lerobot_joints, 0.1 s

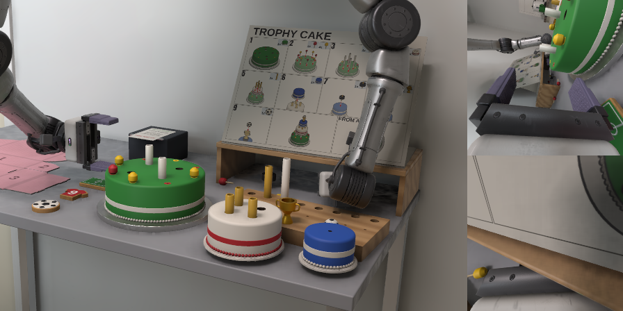R joints -24 36 -76 58 -87 -91 -17, 7 -389 37, 93 -25 -27, -26 -97 0, 14. L joints -3 21 -40 68 103 -96 -37, 148 96 110, -64 -77 0, 0 0 -100, 94. Torso joints 608. Base. Camera -1219 235 465, 92 -29 -26, -29 -96 4
{"right_j1.pos": -24.2, "right_j2.pos": 36.5, "right_j3.pos": -76.1, "right_j4.pos": 58.5, "right_j5.pos": -86.7, "right_j6.pos": -90.6, "right_j7.pos": -17.3, "right_grip.pos": 15, "left_j1.pos": -2.5, "left_j2.pos": 21.1, "left_j3.pos": -40.4, "left_j4.pos": 67.9, "left_j5.pos": 103.1, "left_j6.pos": -96.3, "left_j7.pos": -36.9, "left_grip.pos": 100, "t1.pos": 607.9, "forward.pos": 0.0, "left.pos": 0.0, "turn_left.pos": 0.0}

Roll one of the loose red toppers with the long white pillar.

{"right_j1.pos": -23.2, "right_j2.pos": 36.9, "right_j3.pos": -78.7, "right_j4.pos": 58.5, "right_j5.pos": -90.6, "right_j6.pos": -89.7, "right_j7.pos": -16.6, "right_grip.pos": 10, "left_j1.pos": -2.5, "left_j2.pos": 21.1, "left_j3.pos": -40.4, "left_j4.pos": 67.9, "left_j5.pos": 103.1, "left_j6.pos": -96.3, "left_j7.pos": -36.9, "left_grip.pos": 100, "t1.pos": 607.9, "forward.pos": -0.1, "left.pos": -0.1, "turn_left.pos": 0.0}
